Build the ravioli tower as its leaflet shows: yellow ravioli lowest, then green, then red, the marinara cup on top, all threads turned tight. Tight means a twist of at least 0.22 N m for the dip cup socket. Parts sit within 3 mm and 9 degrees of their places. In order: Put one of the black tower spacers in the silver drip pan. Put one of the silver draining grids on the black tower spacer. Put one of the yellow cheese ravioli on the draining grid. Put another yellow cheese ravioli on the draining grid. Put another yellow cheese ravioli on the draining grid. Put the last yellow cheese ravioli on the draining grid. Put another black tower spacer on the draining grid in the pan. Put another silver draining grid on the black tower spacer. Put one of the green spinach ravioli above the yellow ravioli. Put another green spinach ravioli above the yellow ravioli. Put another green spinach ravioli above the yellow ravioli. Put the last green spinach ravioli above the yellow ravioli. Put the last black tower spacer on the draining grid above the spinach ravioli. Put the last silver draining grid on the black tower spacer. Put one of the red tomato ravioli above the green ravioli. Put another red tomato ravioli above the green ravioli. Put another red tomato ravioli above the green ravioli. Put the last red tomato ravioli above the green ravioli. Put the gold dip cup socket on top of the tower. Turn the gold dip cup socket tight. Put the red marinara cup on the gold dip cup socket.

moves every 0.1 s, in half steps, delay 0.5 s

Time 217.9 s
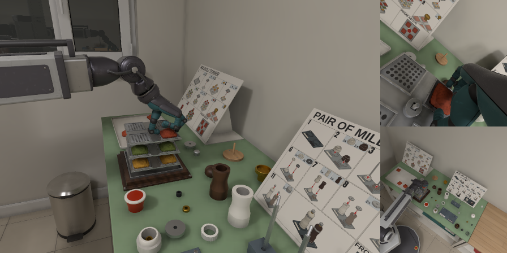C523 R486578415497600496594504533025t516517607i517579605m506535583r492530574l482531566e440527392

R488456519499502502500
R471460544
R453472570499504502500
R440490585499504504500
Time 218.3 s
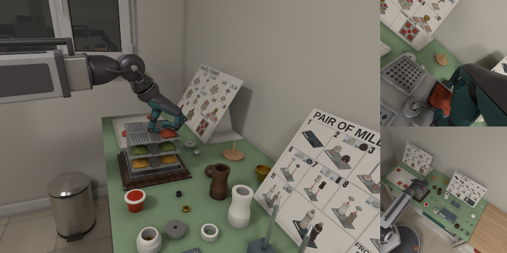C523 R485576415497600496594504533025t516517607i517579605m506536586r492531578l482532570e440526392

R435510587499504504500
R434530585501506504500
R435546579501506504500
R438562571501506504500
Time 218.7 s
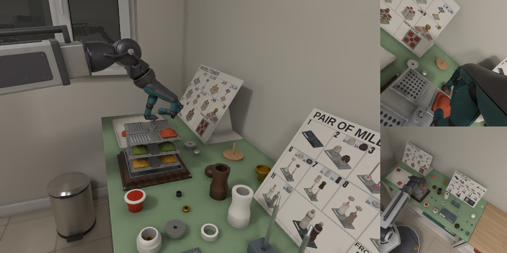C523 R480568422497600496595504532025t516517607i517579605m506536586r492531578l482532570e437519397

R441570566501506504500
R443578560499504504500
R445580553499504504500
R454578543501504504500
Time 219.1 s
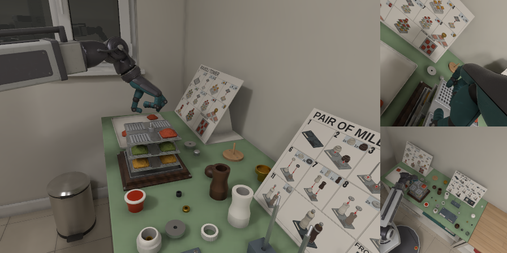C523 R466571441494600495596507527025t516517607i517579605m506536586r492531578l482532570e426520414

R468572532
R485552516
R497532503
R501516498
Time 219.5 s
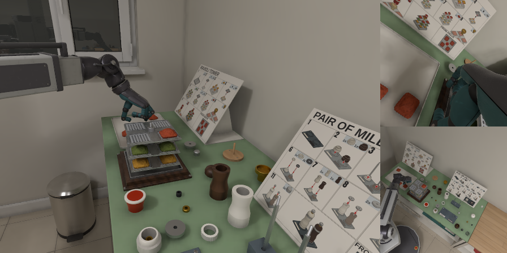C523 R452587456492600494597509523025t516517607i517579605m506536586r492531578l482532570e416532428

hold
hold
hold
hold
